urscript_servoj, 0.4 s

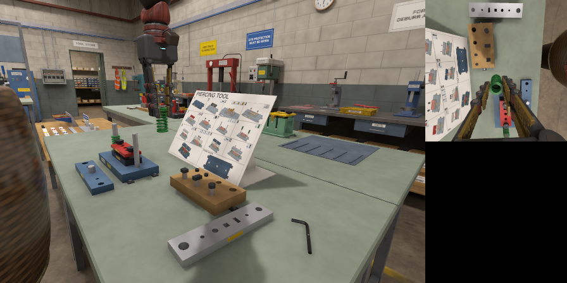R joints 10 2 41 105 -2 31 -82, 472 -78 1108, 1 -2 -100, -96 27 -1, 30. Torso joints 428. Base. Camera 58 -518 1178, 81 53 -26, 55 -83 2
servoj([0.1667, 0.0315, 0.7211, 1.8397, -0.0343, 0.5344, -1.4335])
rq_move(197)
set_torso([0.428])
set_base([0.000, 0.000, 0.0000])

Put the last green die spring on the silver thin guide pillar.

servoj([-0.0510, 0.0073, 0.7225, 1.8685, -0.0093, 0.5350, -1.2378])
rq_move(215)
